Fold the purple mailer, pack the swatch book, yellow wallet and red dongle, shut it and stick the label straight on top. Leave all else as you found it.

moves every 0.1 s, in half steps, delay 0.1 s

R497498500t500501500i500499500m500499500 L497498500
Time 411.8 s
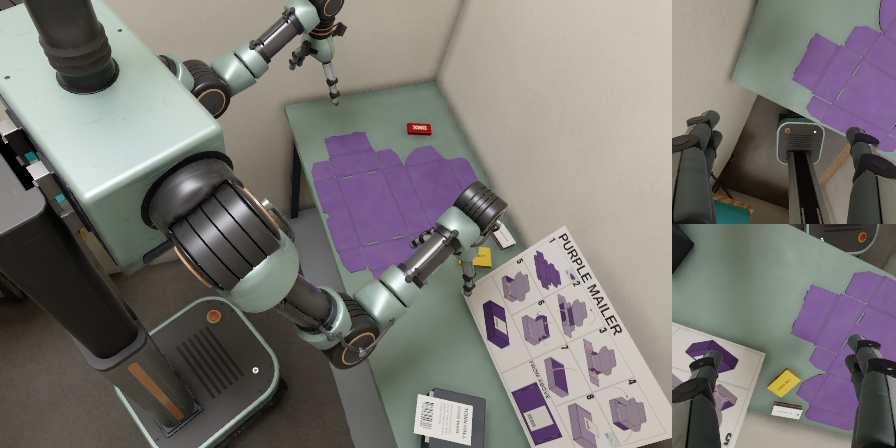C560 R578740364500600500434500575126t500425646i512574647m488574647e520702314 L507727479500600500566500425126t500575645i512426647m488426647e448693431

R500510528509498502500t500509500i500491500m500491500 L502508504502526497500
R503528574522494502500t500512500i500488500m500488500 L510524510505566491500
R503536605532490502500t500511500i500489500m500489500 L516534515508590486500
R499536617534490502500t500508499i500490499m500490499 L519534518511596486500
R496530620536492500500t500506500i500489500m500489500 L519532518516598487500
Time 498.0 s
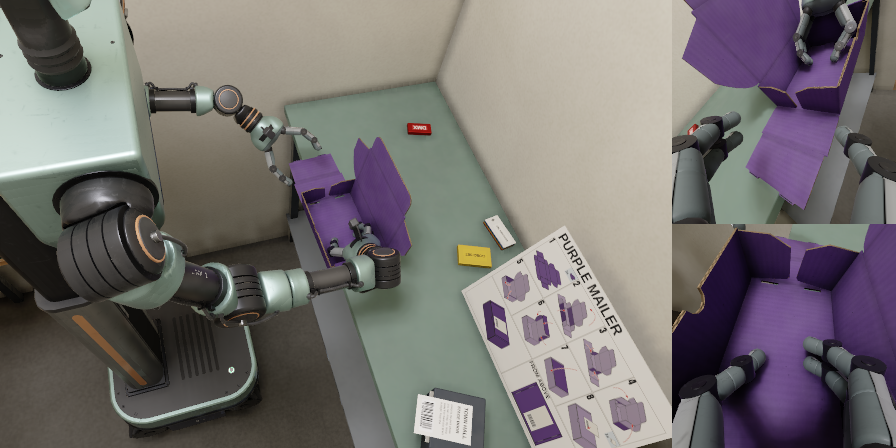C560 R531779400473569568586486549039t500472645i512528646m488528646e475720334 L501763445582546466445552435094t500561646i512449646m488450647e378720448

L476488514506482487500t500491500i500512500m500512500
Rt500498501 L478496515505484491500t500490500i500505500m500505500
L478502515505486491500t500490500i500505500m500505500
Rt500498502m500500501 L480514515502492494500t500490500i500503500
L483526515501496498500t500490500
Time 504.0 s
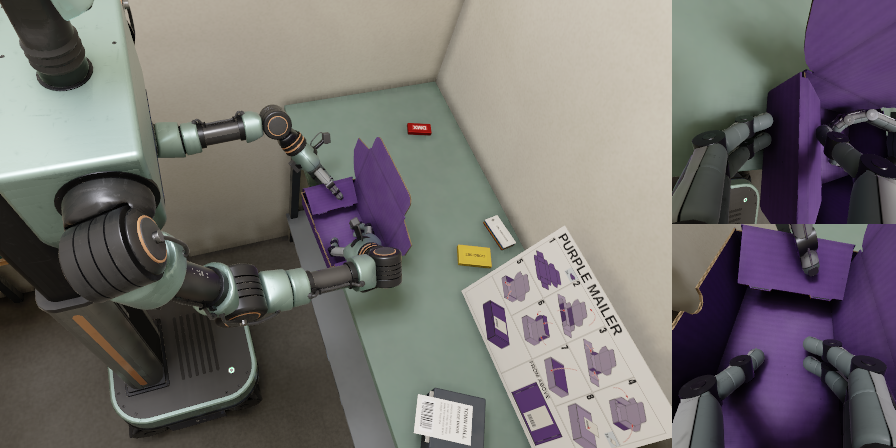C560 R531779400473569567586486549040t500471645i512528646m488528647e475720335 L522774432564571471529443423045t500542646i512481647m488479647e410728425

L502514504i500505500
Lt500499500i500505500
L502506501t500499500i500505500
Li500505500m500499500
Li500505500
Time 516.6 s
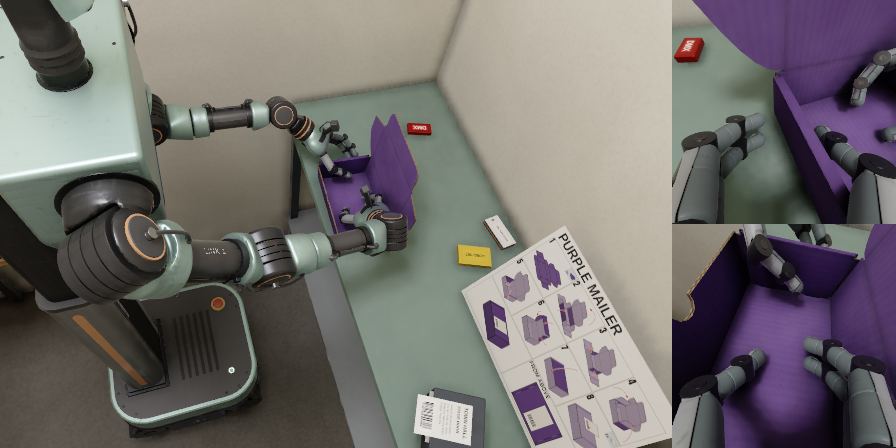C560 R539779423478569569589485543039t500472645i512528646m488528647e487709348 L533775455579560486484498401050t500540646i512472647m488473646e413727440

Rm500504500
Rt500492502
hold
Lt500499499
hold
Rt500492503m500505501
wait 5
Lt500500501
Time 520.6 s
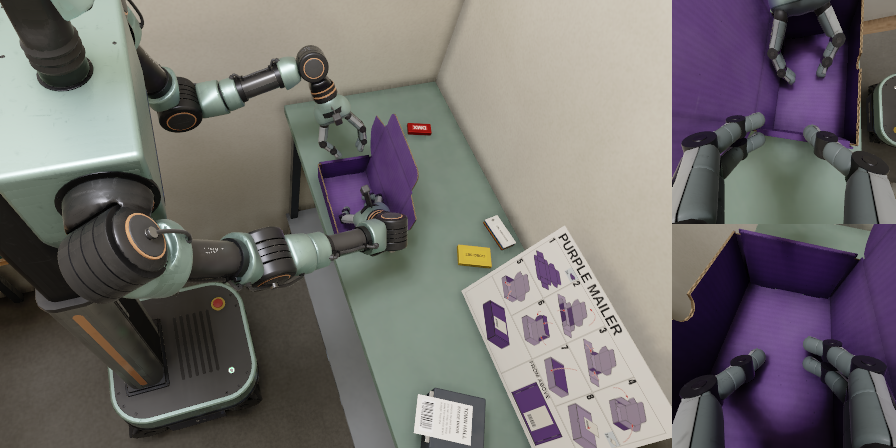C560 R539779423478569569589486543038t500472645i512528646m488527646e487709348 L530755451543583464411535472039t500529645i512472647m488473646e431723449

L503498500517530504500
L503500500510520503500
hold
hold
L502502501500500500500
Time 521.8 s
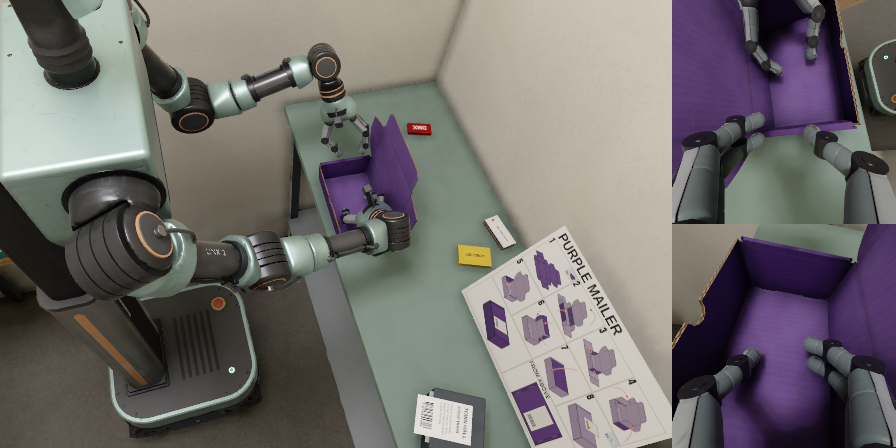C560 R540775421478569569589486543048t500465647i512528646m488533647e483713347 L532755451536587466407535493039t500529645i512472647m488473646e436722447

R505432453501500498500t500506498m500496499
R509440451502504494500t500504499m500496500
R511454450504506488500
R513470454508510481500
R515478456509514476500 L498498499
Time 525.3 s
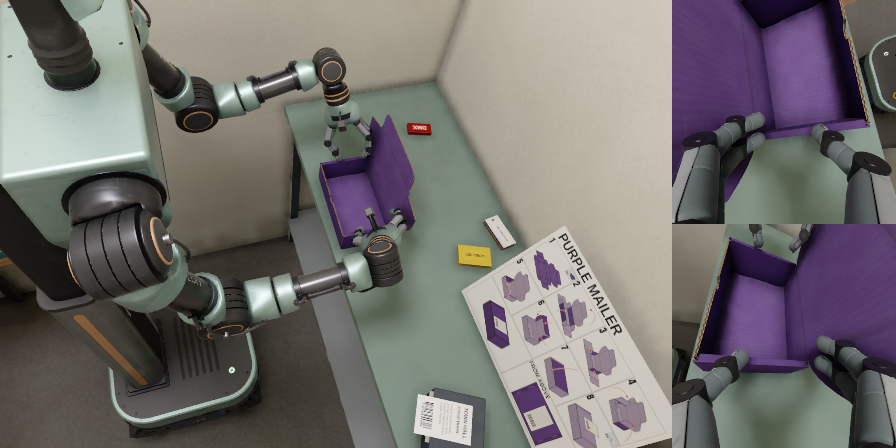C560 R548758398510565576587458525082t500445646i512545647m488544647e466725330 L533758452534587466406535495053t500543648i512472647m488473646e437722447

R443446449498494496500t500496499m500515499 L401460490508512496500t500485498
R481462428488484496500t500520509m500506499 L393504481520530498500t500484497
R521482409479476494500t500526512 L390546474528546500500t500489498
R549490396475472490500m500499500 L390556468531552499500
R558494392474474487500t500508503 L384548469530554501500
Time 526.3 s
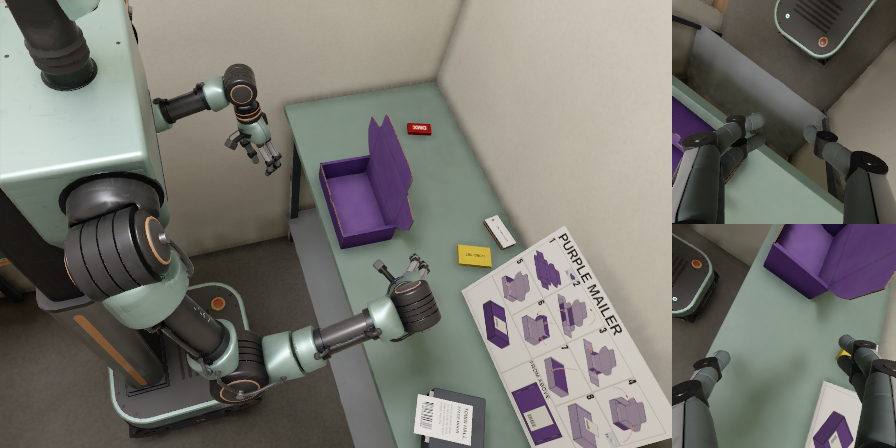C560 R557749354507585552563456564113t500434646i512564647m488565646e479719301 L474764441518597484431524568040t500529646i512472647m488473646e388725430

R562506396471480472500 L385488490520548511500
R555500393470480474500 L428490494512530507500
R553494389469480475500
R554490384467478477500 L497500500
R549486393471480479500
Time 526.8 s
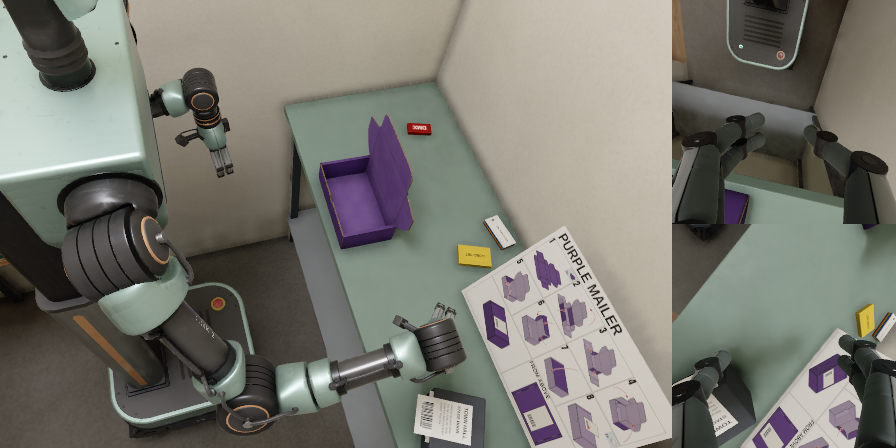C560 R572751327520592533541461582113t500435646i512564647m488565646e484711289 L451763439508599494456509590040t500529646i512472647m488473646e371717420

R528488430480488487500 L499500502
hold
R496498499
hold
hold
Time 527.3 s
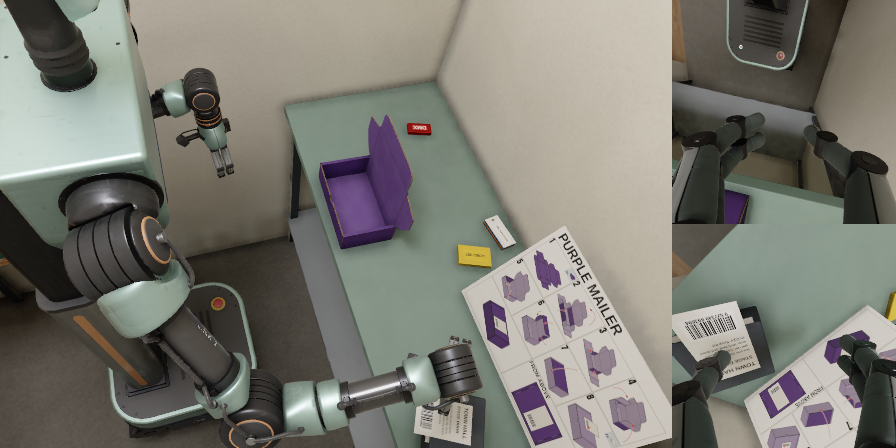C560 R580749309528594520527472592113t500435646i512564647m488565646e486707283 L451763439508600494456509589040t500529646i512472647m488473646e371717420

hold
R499498504 L499502502
R499498504 L499502502
hold
L499500502
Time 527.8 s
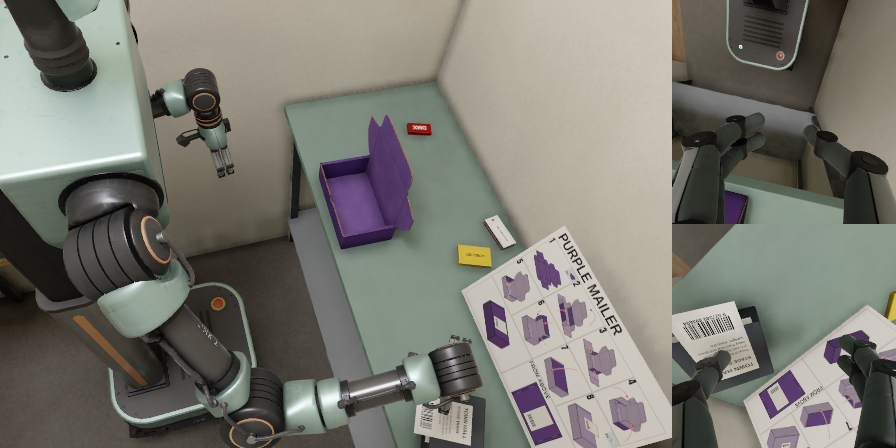C560 R580749309528594520527472592113t500435646i512564647m488565646e486707284 L451763439508600494456509589040t500529646i512472647m488473646e371717420

hold
hold
B501500503
B504500512
B507500524
B511501537
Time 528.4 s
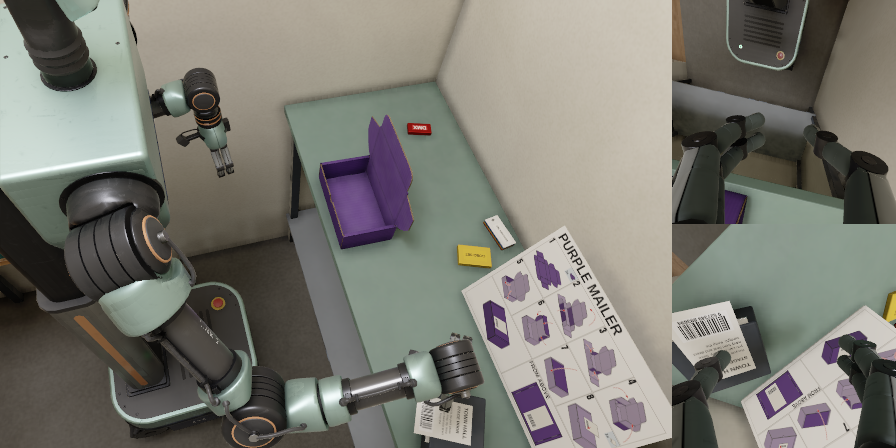C560 R581749311528594520526472592113t500435646i512564647m488565646e488707285 L451763440508600494455509589040t500529646i512472647m488473646e371717420

B515502549
R499500504 B518502559
B519502566
B521502571
B522502574
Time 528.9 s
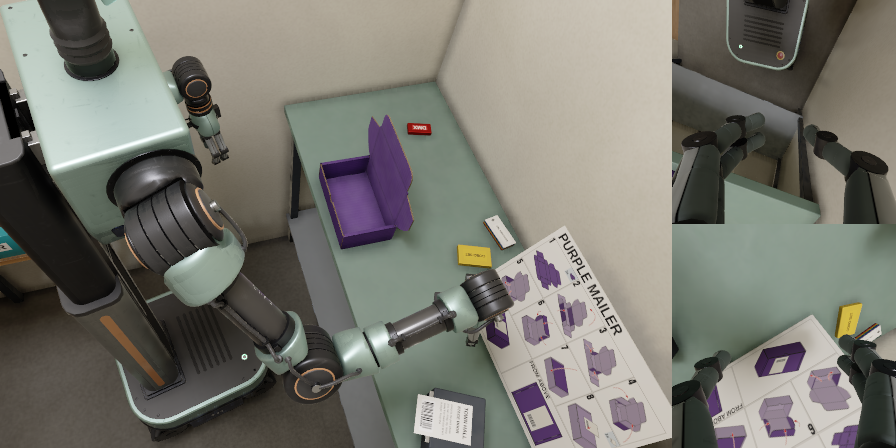C560 R597750349524594525508472596113t500435646i512564647m488565646e510707305 L444763450509600496439509579040t500529646i512472647m488473646e370717415

B522503576
B522503576
B521503571
B519502566
B517502558
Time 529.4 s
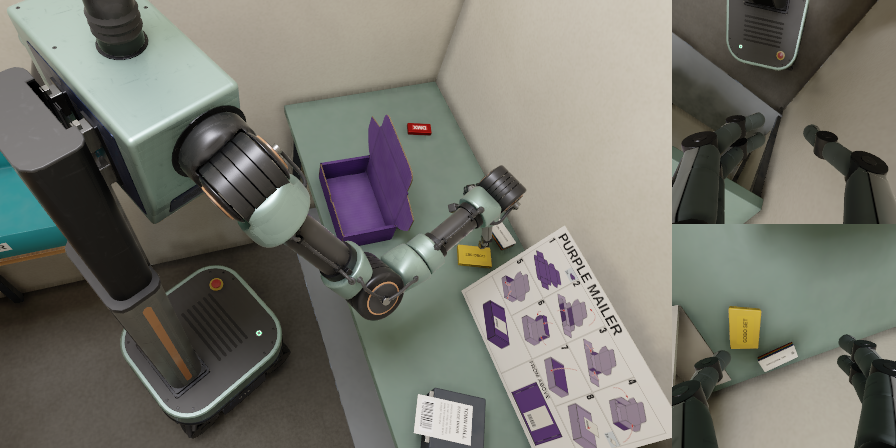C560 R606750407516594531481472594113t500435646i512564647m488565646e535707341 L431763462510600498419509559040t500529646i512472647m488473646e369717408

B515501550
B511501538
B507500525
B503500513
hold
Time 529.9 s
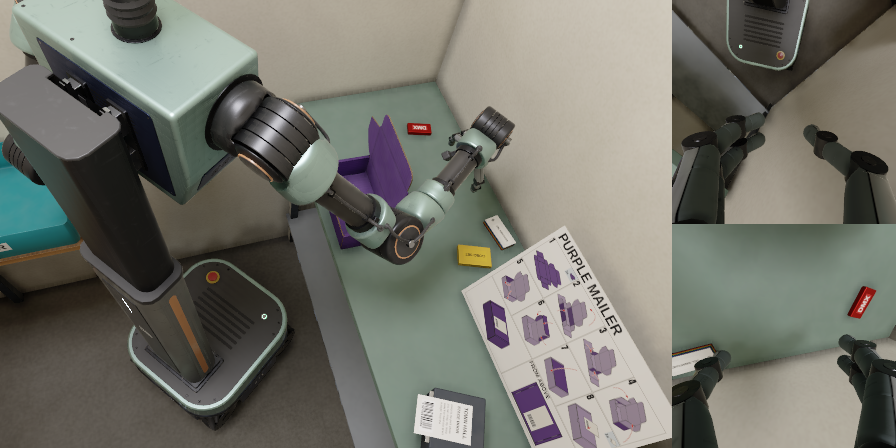C560 R603750442510594533466473590113t500435646i512564647m488565646e544707364 L422763467510600500411509544040t500529646i512472647m488473646e370717403

hold
hold
hold
hold
R539518464491498495500
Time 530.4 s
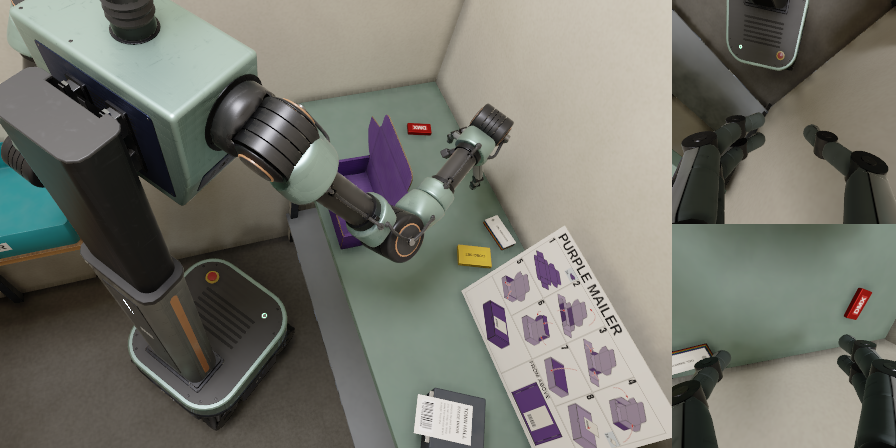C560 R603749442510594533465472590113t500435646i512564647m488565646e544707365 L421763466510600500411509544040t500529646i512472647m488473646e370717403

R575536425482496491500
R590542403477496490500
R585538399477496490500
R580534390475494490500
R566528394475494493500
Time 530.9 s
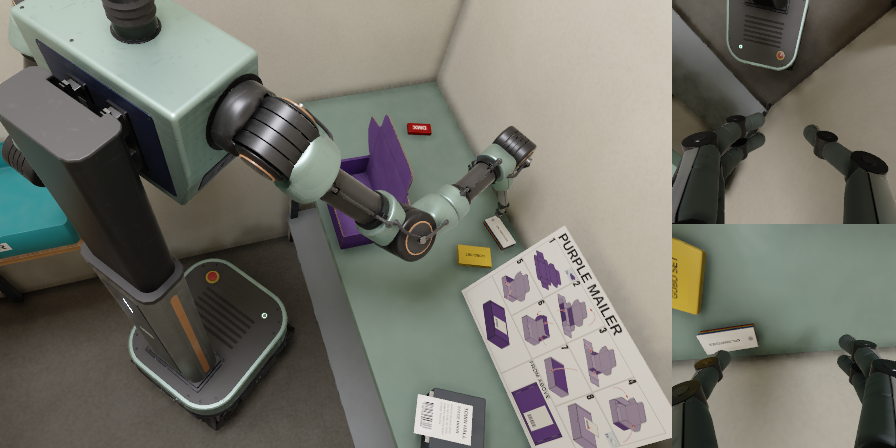C560 R621758424515597519461488591113t500435646i512564647m488565646e549702363 L422763466510600500411509544040t500529646i512472647m488473646e370717403

R538514436
R512502476
hold
R496496502498500499500
R496498502
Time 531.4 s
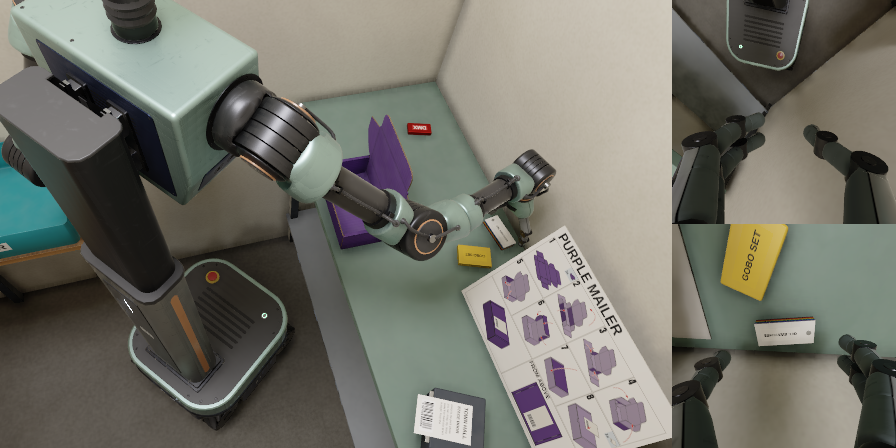C560 R631763409518598509458499591113t500435646i512564647m488565646e552699362 L422763467510600500411509544040t500529646i512472647m488473646e370717403

hold
hold
hold
R496496499
R496494499
hold
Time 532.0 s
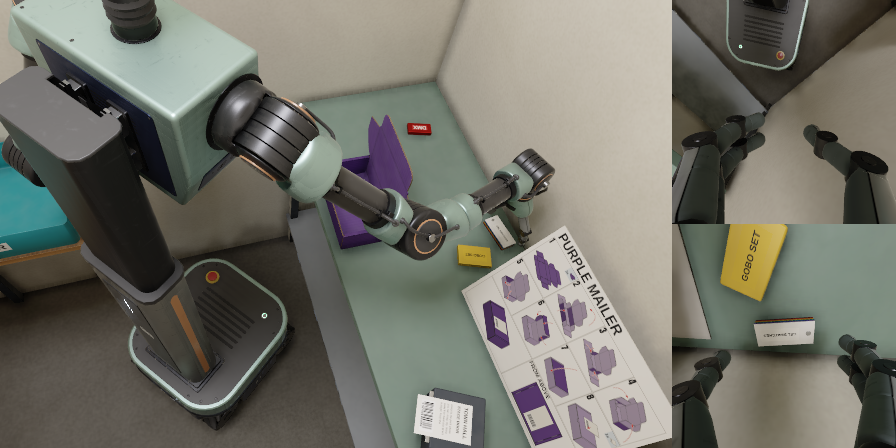C560 R630763409518598508458500591113t500435646i512564647m488565646e552699362 L422763467510600500411509544040t500529646i512472647m488473646e370717403

hold
hold
R502528501
R505556504501498498500
R505560507
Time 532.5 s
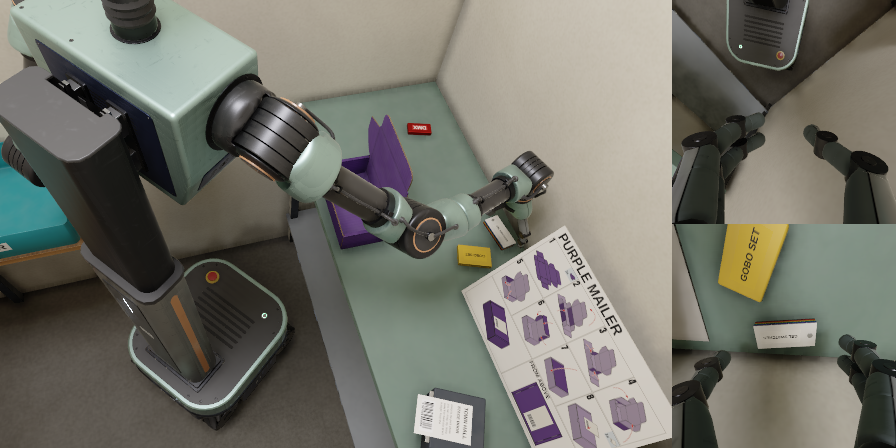C560 R631767409518598509458500591113t500435646i512564647m488565646e552699363 L421763466510600500411509544040t500529646i512472647m488473646e370717403

R506546505
R505536504
R503532502
R502518501
hold
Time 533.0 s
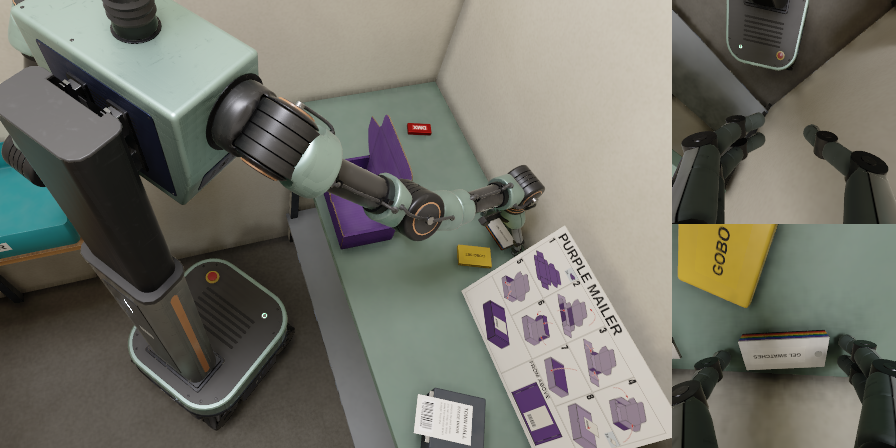C560 R633779410518598509458500591113t500435646i512564647m488565646e552699372 L421763467510600500411509544040t500529646i512472647m488473646e370717403

R498498499
hold
Rt500504500i500497500m500495501
Ri500496500m500494501
Rt500504500m500495500
Ri500496500m500496500
Rt500502500i500496500m500496500
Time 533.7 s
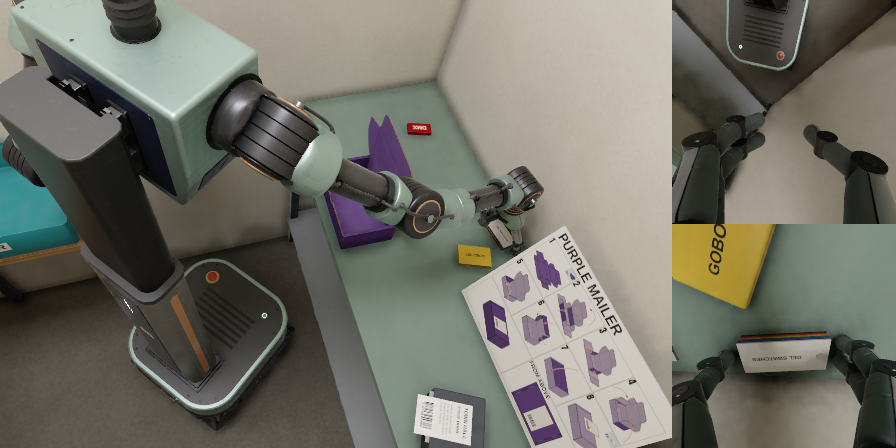C560 R633779410519598509458500591104t500439646i512561647m488559647e552699374 L421763467510600500411509544040t500529646i512472647m488473646e370717403

Rt500502500i500496500m500496500
Rt500503500i500496500m500496500
Rt500503500i500496500m500496500
Rt500503500i500496500m500496500
Rt500503500i500496500m500496500
Rt500503500i500496500m500496500
Rt500503500i500496500m500495500
Rt500504500i500496500m500495500
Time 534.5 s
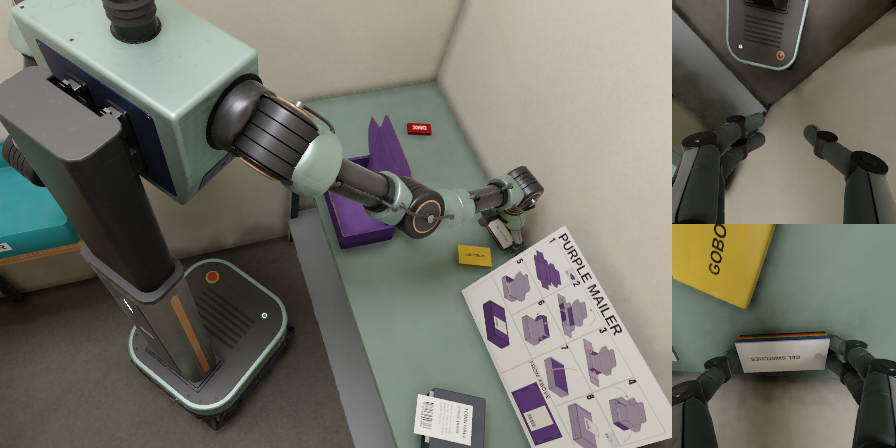C560 R633779410519598509458500591090t500445646i512552647m488551647e552699374 L421763467510600500411509544040t500529646i512472647m488473646e370717403

Rt500499500i500496500m500501500
Rt500501500i500499500m500499500
Rt500506500i500497500m500496500
Rt500511500i500494500m500492500
Rt500513500i500492500m500491500
Rm500491500
Rt500513500i500490500m500489500
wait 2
R494482498 L506506518503502500500
R491468495 L514512534506504499500
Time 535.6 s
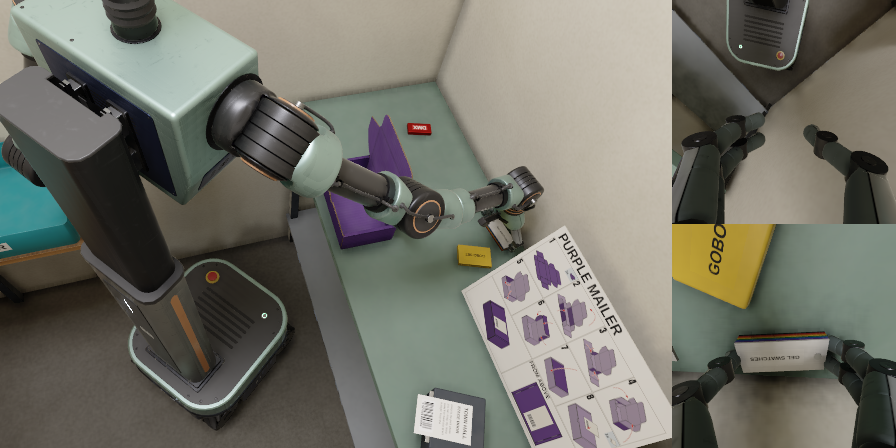C560 R633779410519598509458500591085t500447645i512549647m488549647e552699374 L421763467510600500411509544040t500529646i512472647m488473646e370717403

R491456495 L509508527503504500500
R487446500 L501502511
R479438517502496497500
R469432539505492494500
R460436573510486490500
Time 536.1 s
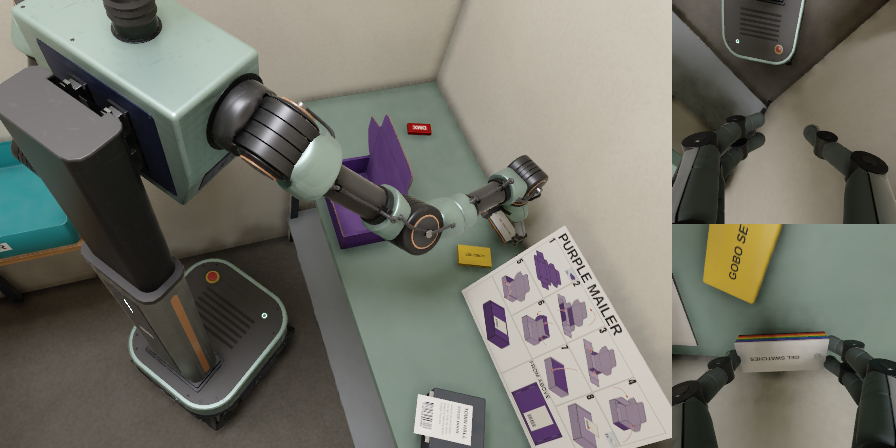C560 R630768411520598510457500590085t500447645i512549647m488549647e551701364 L424765472510600501412508546040t500529646i512472647m488473646e371720408

R452442602514482488500
R443440613518480487500
R440436608518480487500
R434432596518482487500
R431426590521484486500
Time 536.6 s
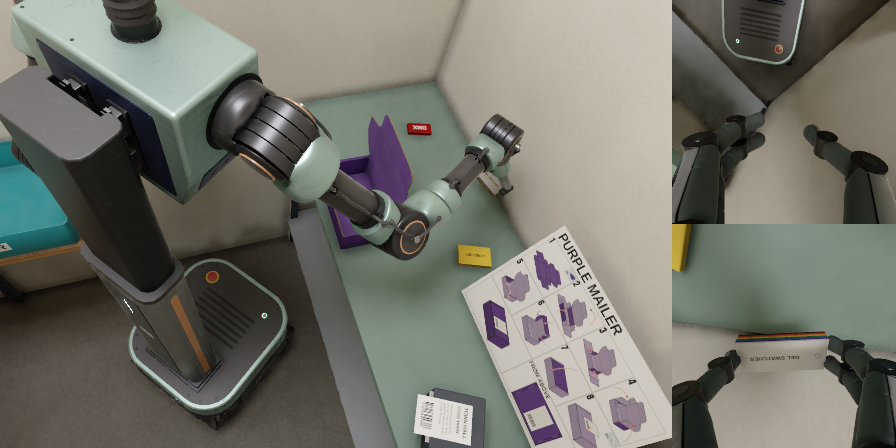C560 R619753434527593524444495583085t500447645i512549647m488549647e546706366 L424765472510600501412508546040t500529646i512472647m488473646e372720408

R427422582523484487500
R425418575524484489500
R421414567526486487500
R416410561526488487500
R412416550525488492500
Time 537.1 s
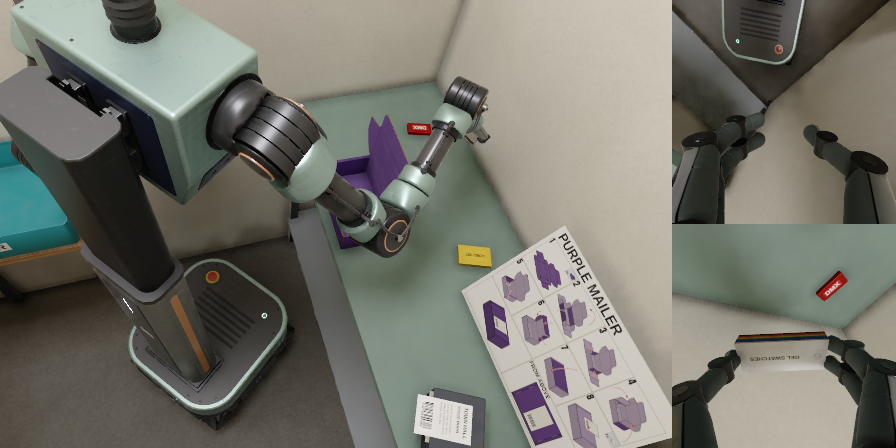C560 R598730459533581548430486571085t500447645i512549647m488549647e538712369 L424765472510600501412508546040t500529646i512472647m488473646e371720407

R409424537524488496500
R402438527522490502500
R394454518519492508500
R386472509519490515500
R383486502515490522500
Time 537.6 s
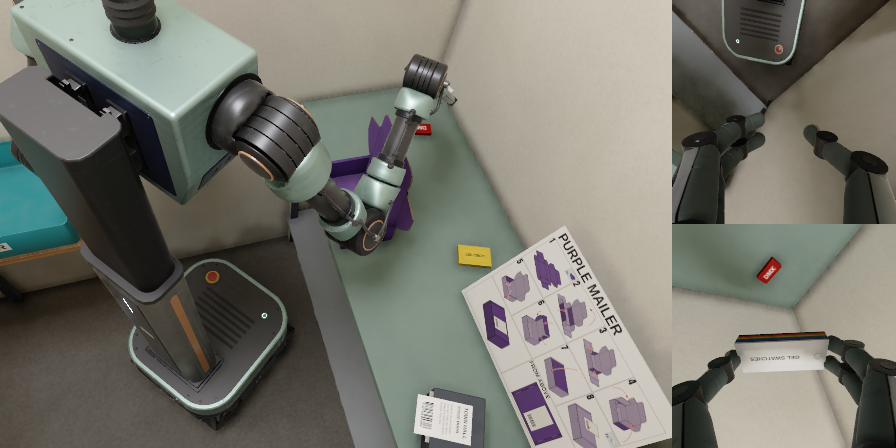C560 R576713469531569565424476561085t500447645i512549647m488549647e527719373 L424765472510600501412508546040t500529646i512472647m488473646e372720407

R380498494510492529500
R376508486508492535500
R387520479504494534500
R406528471496498530500
R432536466490502525500
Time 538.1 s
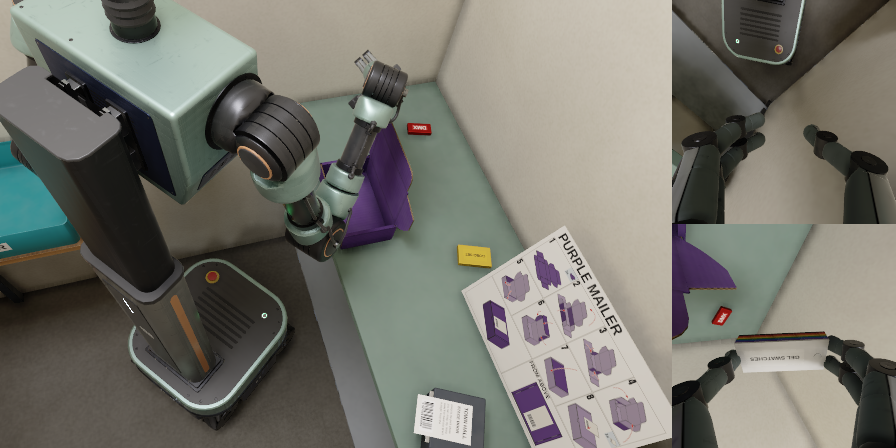C560 R541712468508566575431450552085t500447645i512549647m488549647e507726372 L424765472510600501412508546040t500529646i512472647m488473646e372720407

R453548460484506520500
R479562453476510511500
R497572446469512503500
R513584436463514499500
R526590426458514492500
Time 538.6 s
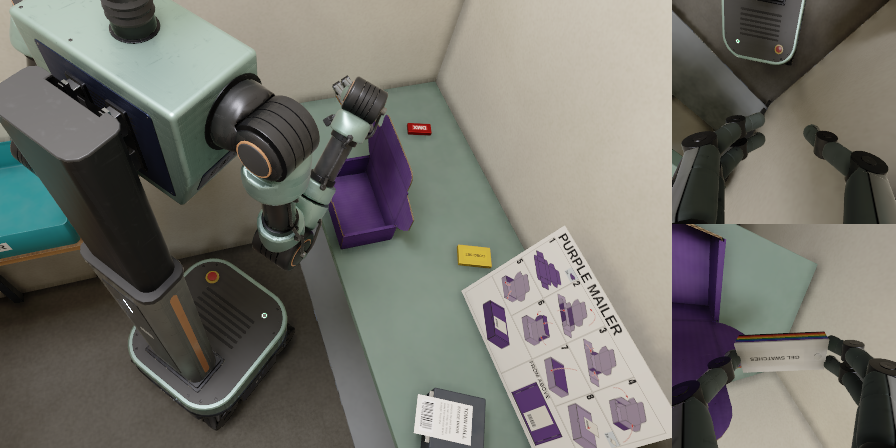C560 R530727456502579562443451565085t500447645i512549647m488549647e493728367 L424765472510600501412508546040t500529646i512472647m488473646e372720408

R532592415453514488500
R531584410453514488500
R527578402452514490500
R520566404453512491500
R512538440469508493500
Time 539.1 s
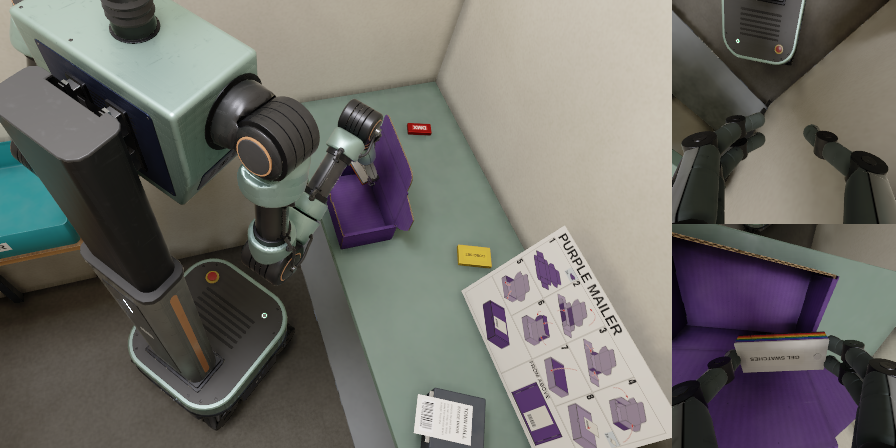C560 R537750436514595528449483584085t500447645i512549647m488549647e489727359 L424765472510599501412508546040t500529646i512472647m488473646e372720408

R503510480
hold
hold
hold
hold
